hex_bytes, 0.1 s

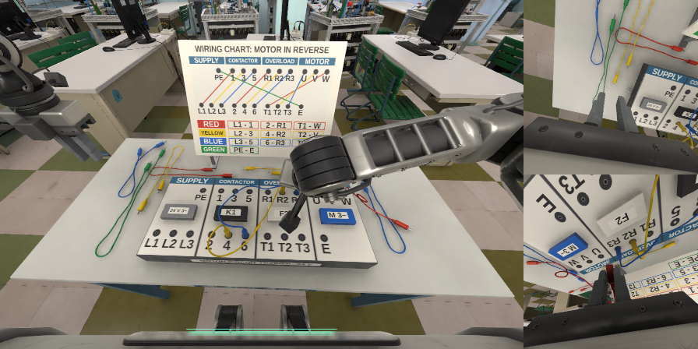R 110 333 244, 19 85 49, -94 2 33, 12. L -400 281 295, -1 100 0, 100 1 0, 21. Base. Head 0 50. Camera 495, 0 77 64, 100 0 0

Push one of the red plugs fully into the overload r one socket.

8409117EB802731800F10800800800800800800CE3800800800800800
